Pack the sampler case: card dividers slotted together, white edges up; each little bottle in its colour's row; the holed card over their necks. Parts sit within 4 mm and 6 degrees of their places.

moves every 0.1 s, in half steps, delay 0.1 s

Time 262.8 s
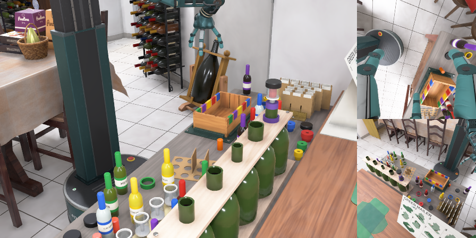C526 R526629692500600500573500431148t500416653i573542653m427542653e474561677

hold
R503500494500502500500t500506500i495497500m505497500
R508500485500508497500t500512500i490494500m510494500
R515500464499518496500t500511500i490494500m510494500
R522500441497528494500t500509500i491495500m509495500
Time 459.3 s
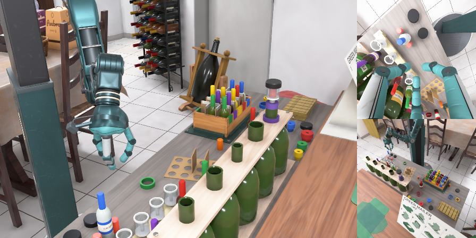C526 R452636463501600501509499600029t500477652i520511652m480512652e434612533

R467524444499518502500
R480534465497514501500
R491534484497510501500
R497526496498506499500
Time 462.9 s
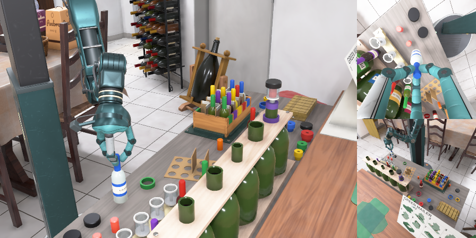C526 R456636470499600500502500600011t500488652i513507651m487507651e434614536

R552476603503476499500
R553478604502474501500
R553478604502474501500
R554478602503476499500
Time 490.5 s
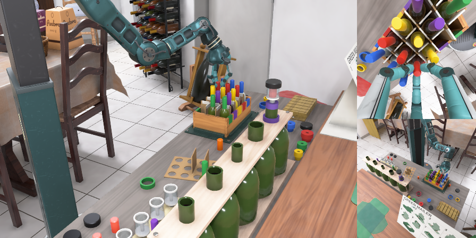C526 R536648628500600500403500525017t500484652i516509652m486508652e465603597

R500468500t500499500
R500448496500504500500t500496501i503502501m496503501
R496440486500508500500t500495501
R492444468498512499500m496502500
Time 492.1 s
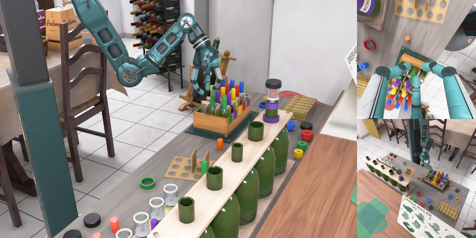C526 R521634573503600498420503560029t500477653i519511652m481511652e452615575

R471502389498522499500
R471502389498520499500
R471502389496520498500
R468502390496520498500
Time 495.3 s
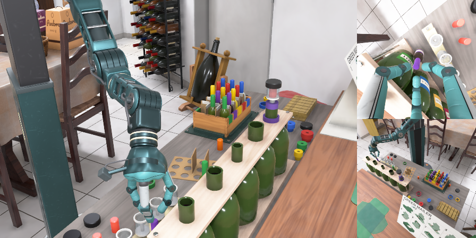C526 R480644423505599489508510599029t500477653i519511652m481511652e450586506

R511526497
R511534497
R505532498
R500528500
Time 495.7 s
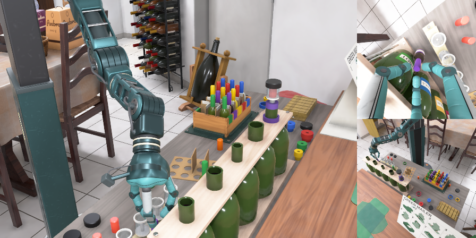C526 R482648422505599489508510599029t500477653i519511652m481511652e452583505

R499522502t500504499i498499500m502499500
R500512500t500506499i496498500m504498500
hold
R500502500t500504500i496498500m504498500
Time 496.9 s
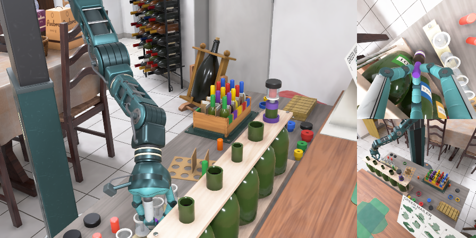C526 R482653422505599489508510599013t500485652i514508652m489506652e452581504

R500486500
R500468500500498500500t500515493i480489488m518490488
R500442500500492500500t500516491i479488486m519489486
R500420500500486500500
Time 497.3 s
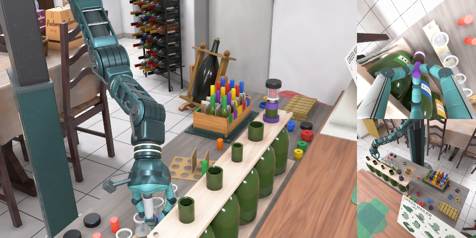C526 R482650422505599489507510599012t500486652i514508652m489506651e452583505

R500404500500482500500t500519489i476486484m522487484
R499400502500482500500t500521488i473485481m524486482
R501416512500484500500t500521487i472484480m525486481
R505438528500486500500m525486481
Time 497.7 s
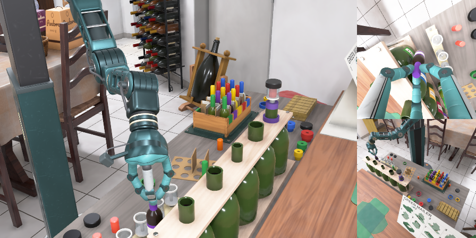C526 R482631423507599490495511599011t500486652i514508652m490506651e450585506

R514462555502486501500m525486481
R519476578502484501500
R522482598502480501500
R526482609500478500500
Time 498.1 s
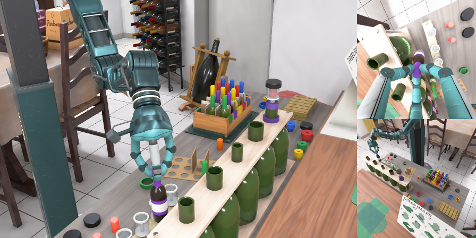C526 R485624435507599491484510598011t500486651i514508652m490506651e450591511

R527482614500478500500
R525484613502478501500
R525482613502476501500
R527484614502476501500
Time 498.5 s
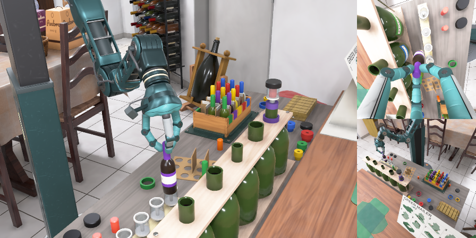C526 R490621458508599492469511594011t500486651i514508652m490506651e450602523

R527484614502478501500
R527484614502478501500
R527482614502478501500
R527482614502478501500
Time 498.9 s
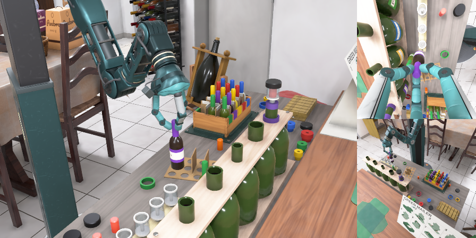C526 R495617481509599493454511588011t500486651i514508652m490506651e451608534

R527482614502478501500
R527484614502478501500
R527484614502478501500
R528482613503476499500
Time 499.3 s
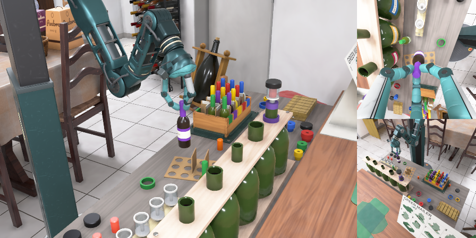C526 R501614505509599494441510580011t500486651i514508652m490506651e453611544

R527482614501476498500
R527482614499478497500i472485480m525487482
R527484614498478495500i472485480m525487482
R525482613496476491500i472485480m525487482
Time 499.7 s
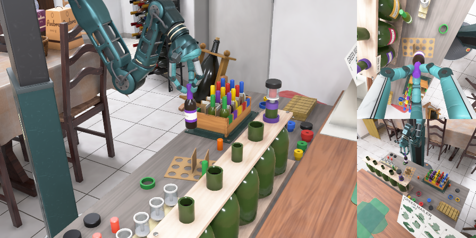C526 R507610531512599495427512567011t500486651i514508652m490506651e456613557

R525482613496476491500i472485480m525487482
R525482613496476491500i472485480m525487482
R525484613498476492500i471485480m525487482
R525484613498476495500i471485480m525487482
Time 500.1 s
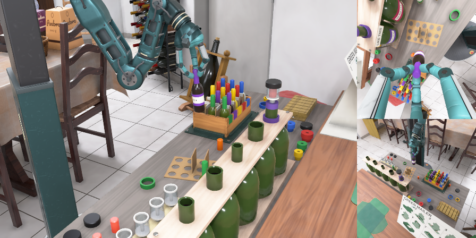C526 R512607554519598494418519553011t500486651i514508652m490506651e457613568

R525482613500476496500i471485480m525487482
R526482612501476498500i471485480m525487482
R526482612503476499500t500521487i471485479m525487482
R526484612504476502500i471486479m525487482
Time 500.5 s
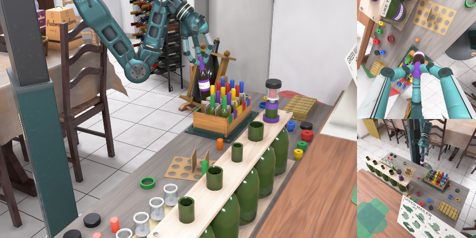C526 R517604575521598497411521541011t500486651i514508652m490506651e460611576

R525482613503478504500i471486479m525487482
R525482611502478505500i471486479m525487482
R523484601502480508500i471486479m525487482
R520490586502484508500i471486479m525487482
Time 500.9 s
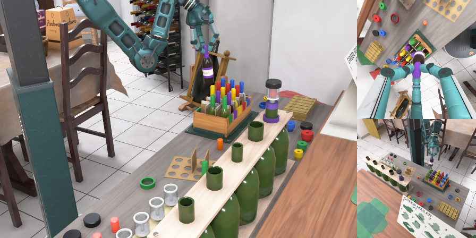C526 R523601600517599501404516525011t500486651i514508652m490506651e467605590

R517504561502488513500i471486479m525487482
R510522537501490514500i471486479m525487482
R505552516502490510500i471486479m525487482
R502574505500486504500i471486479m525487482
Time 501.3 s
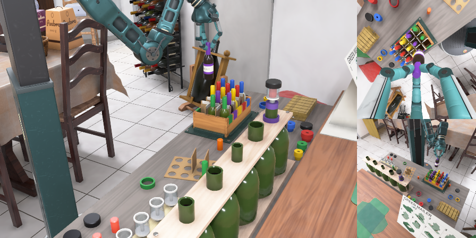C526 R525604609509600503402508518011t500486651i514508652m490506651e469602594

R498578499500486500500i471486479m525487482
R499566497501488498500i471486479m525488482
R498548499503492499500i471486479m525488482
R498528499500496500500i471486479m525488482
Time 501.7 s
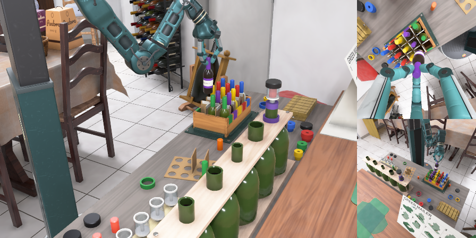C526 R525619609508600503401507509011t500486651i514508652m490506651e461608589

R500512500i471486479m525488482
Ri471486479m525488482
R500498500i471486479m525488482
Ri471486479m525488482
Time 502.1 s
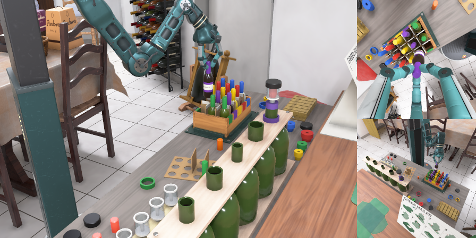C526 R525622610508600503401507508011t500486651i514508652m490506651e459610588

Ri471486479m525488482
Ri471486479m525488482
R498502499t500522487i471486479m525488482
R499512497i471486479m525488482
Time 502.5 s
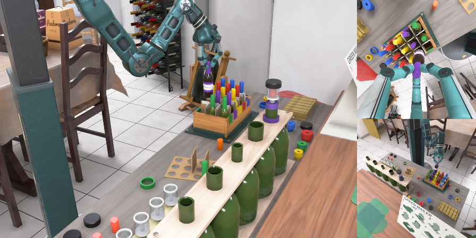C526 R525621609508600503401507508011t500486651i514508652m490506651e459610588

R499518497i471486479m525488483
R499522497i471486479m525488483
R498530499i471486479m525488483
R500544500i470486479m525488483
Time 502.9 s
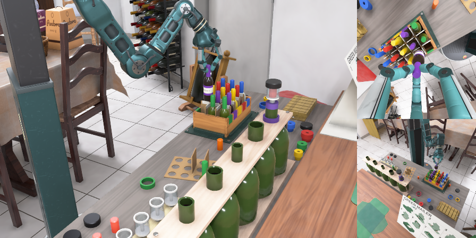C526 R525626609508600503401507508011t500486651i514508652m490506651e457611587

R499560502i470487479m525488483
R499574502i470487479m525488483
R498578499i470487479m525488483
R498572499i470487479m525488483
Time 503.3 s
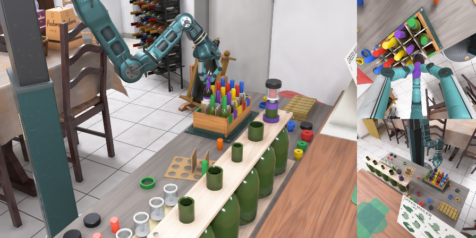C526 R525639609507600503401507508011t500486651i514508652m490506651e452614584

R498556499t500511494i484493491m514494492
R498538499t500499500i499500500m501500500
R500518500i501500500m499500500
Rt500499500i501501500m499501500
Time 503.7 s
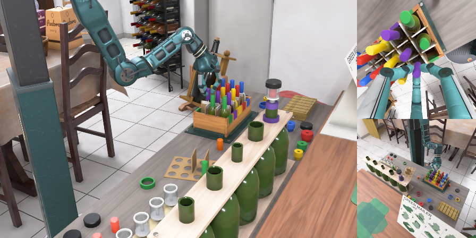C526 R525650609508600503401507508014t500484652i515509652m489507652e447616582

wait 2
Rt500500499i500500499m500500499
R500492500t500497499i502501499m498501499
R500478500
R499458497500504500500t500496500i504502500m494503500
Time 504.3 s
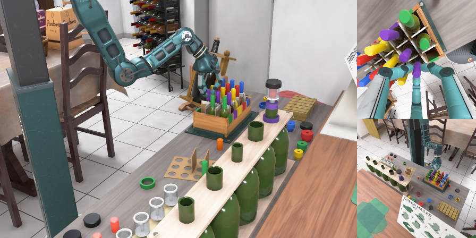C526 R525649609508600503401507508017t500483651i516509652m487507651e447616582

R499444493502510501500t500497501m494503501
R497442480502516501500t500497501i502501501
R498450461501520503500m497502501
R494468435499522502500
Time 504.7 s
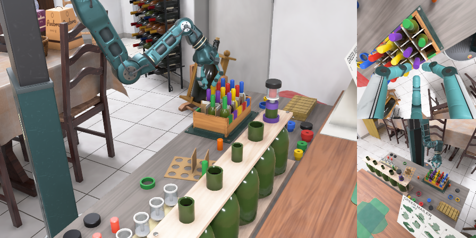C526 R524638606508600504402507516028t500478652i520511652m481511652e451615583

R493484412499526502500
R490496395501530503500
R490500388500532504500
R489502385498534504500
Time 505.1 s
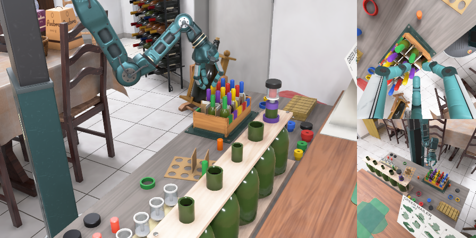C526 R523635591507600503405506532029t500477652i520512652m480511652e450616578

R490502388499534502500
R490502388499534502500
R491500386499534502500
R491500386499532502500
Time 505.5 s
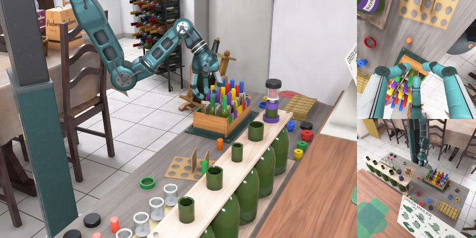C526 R521635568506600502416504553029t500477652i520512652m480511652e449617572

R491502386501532503500
R490502388500532504500
R490500388498534504500
R490500388499534502500
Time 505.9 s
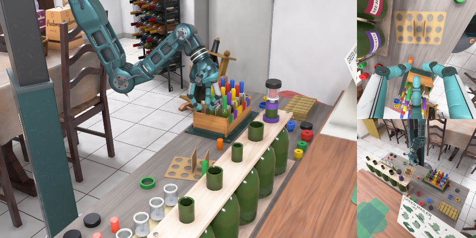C526 R519636544504600502430502572029t500477652i520512652m480511652e450616564

R491500386499534502500
R489502385499532502500
R491502386499532502500
R490502388499532502500
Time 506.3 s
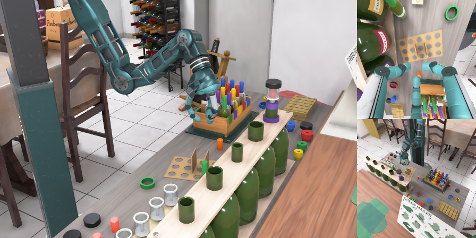C526 R517636521503600501449501586029t500477652i520512652m480511652e454613556

R490500388498534504500
R489500390498532504500
R490502395499530502500
R491510411499528502500
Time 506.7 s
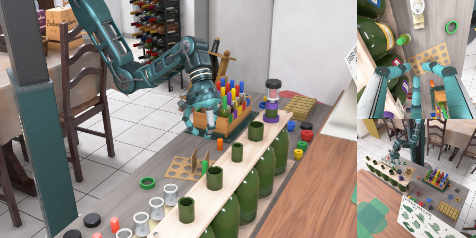C526 R515636498501600501470500595029t500477652i520512652m480511652e459609545

R494524435499524502500
R497532460497518501500
R499534481498512499500
R500526496498508499500t500499500
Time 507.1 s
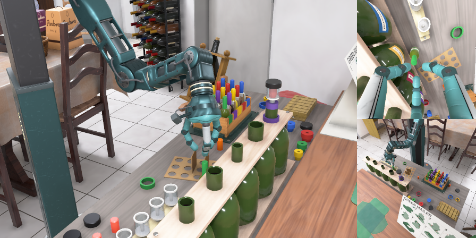C526 R513640483500600501487499599029t500477652i520512652m480511652e461604538

R500514500
hold
hold
R504512502
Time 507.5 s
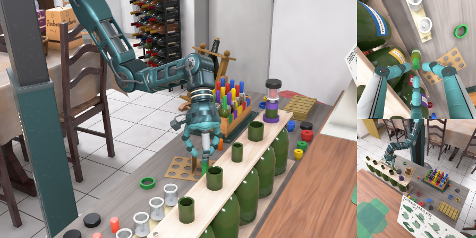C526 R513644482500600500491500600030t500477652i520512652m480511652e461605538

R506524501
R506532501
R504532502
R502528501
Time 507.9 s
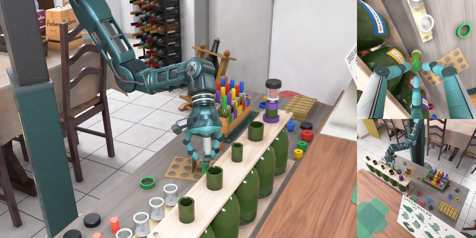C526 R514648482500600500490500600030t500476652i520512652m480511652e461605539

R500520500t500502500i498499500m502499500
R500510500t500504500i496498500m504498500
R500506500i496497500
Rt500504500i496497500m504498500
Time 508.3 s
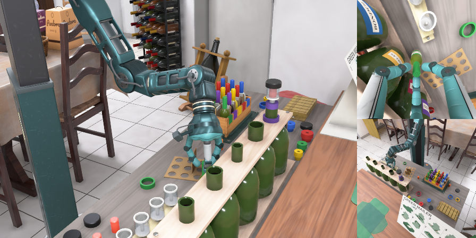C526 R514652483500600500490500600026t500478652i519511653m482511652e460605539

R500502500t500504500i495497500m504498500
R500502500t500504500i495497500m504498500
Rt500504500i495497500m504498500
Rt500499500i500500499m502499500
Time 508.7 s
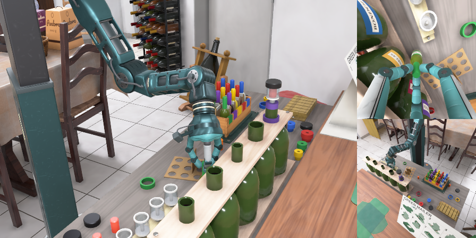C526 R514653482500600500490500600016t500483652i514508653m486508652e460605539

R500502500t500508496i489493493m510494494
Rt500516491i478487485m520488486
Rt500517491i478487485m521488486
R500498500t500515492i480488487m518489488
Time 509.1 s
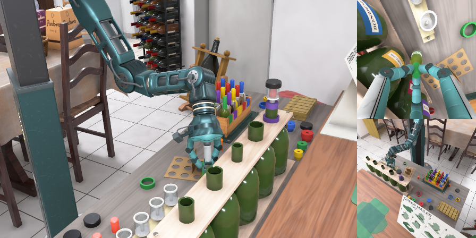C526 R514653482500600500490500600012t500485651i512507652m488507651e460606539

R499486502
R500468500500498500500
R500444500500490500500t500517491i478487485m521488486
R500424500500484500500t500516492i479488486m520489487
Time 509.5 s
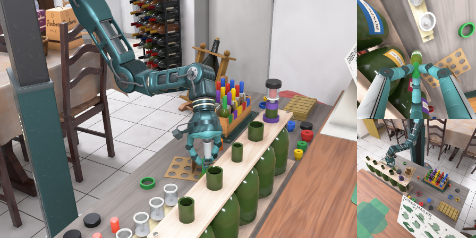C526 R514649483500600500489500599012t500485651i512507652m488507651e460605539

R500406500500480500500t500518491i477486484m522487485
R500400500500478500500t500520489i474485481m525486482
R499414511502478501500t500521488i473484480m526485481
R500432525502480501500
